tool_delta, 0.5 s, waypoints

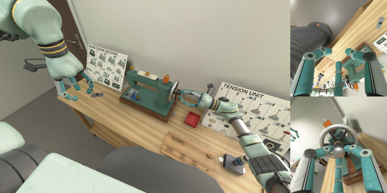R 220 486 459, -88 0 48, 20 92 35, 31, tips 0 -24 147, 21 12 146, -19 11 147. L -239 302 297, 0 100 -1, -65 1 76, 40, tips 0 28 146, 24 -14 147, -24 -14 146. Base. Head 19 48. Camera 700, 0 74 67, 100 0 0

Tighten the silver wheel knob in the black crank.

R500500500500500558483t500510496i488493494m514493493 L500500500t500499500i500500500m501500500 B500500500
